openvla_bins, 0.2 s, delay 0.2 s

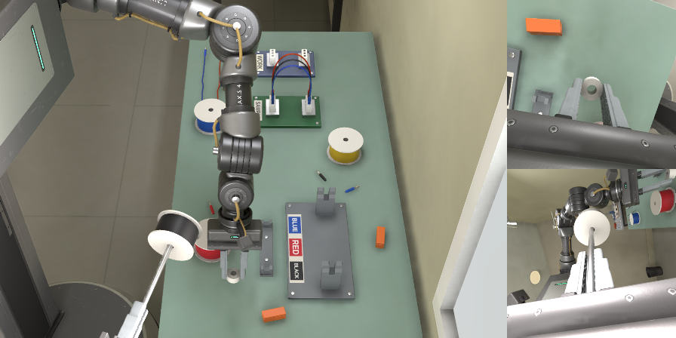R -193 241 1243, 30 -74 60, 2 63 77, 10. L -42 218 1557, -4 87 49, -100 -2 -5, 27. Base. Camera 1358, 0 -67 -74

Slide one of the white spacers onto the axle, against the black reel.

128 128 128 128 128 128 1 127 113 110 107 110 133 1 128 128 128
